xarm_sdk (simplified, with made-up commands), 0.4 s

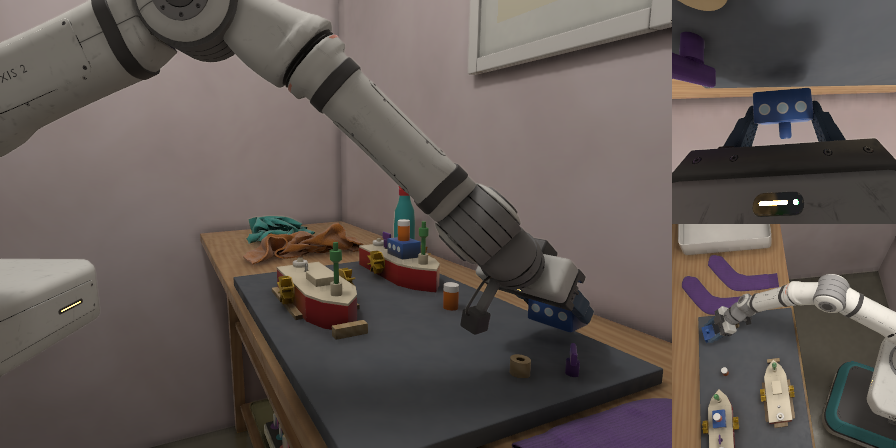R 857 150 74, 62 51 -60, -64 77 0, 62. Camera 612 -436 290, -10 98 -17, 100 9 -2
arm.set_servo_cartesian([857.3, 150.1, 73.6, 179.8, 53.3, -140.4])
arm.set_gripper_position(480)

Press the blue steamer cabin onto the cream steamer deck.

arm.set_servo_cartesian([781.9, 175.9, 130.7, 180.0, 53.4, -142.9])
arm.set_gripper_position(403)
